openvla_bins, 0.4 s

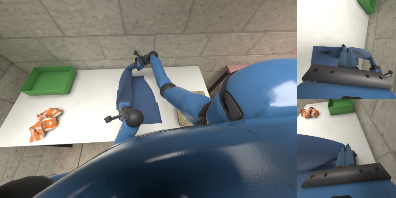R -157 -257 859, -85 23 48, -3 -93 38, 4. L -172 49 611, -52 -12 85, -2 -99 -16, 4. Base. Head -22 63. Camera 814, 0 -45 -89

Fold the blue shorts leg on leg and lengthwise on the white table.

128 128 128 128 128 128 6 128 128 128 128 128 128 7 128 128 128 128 128
